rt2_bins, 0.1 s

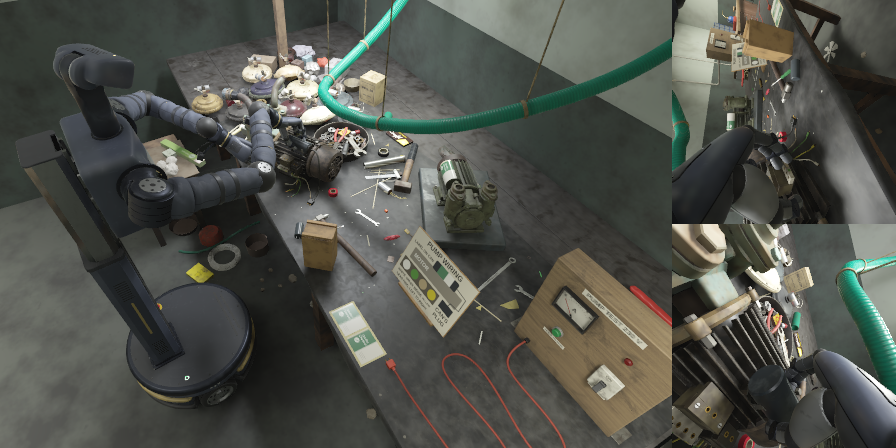R 652 81 942, 23 -41 -88, 89 46 2, 38, tips 15 19 124, 23 71 125, 7 72 125, -10 43 56, -22 42 51. L 485 130 891, 61 13 -78, -21 98 0, 40, tips 15 -19 124, 24 -74 125, 6 -74 125, -10 -40 66, -21 -39 59. Base. Camera 34 -1117 1932, 37 57 -73, 83 -55 0

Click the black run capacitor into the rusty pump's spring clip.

0 128 128 128 128 128 128 196 128 128 128 128 128 128 128 128 128 128 128 128 128 128 128 128 128 128 128 128 128 149 128 128 128 128 128 128 128 128 128 128 128 128 128 128 128 128 128 128
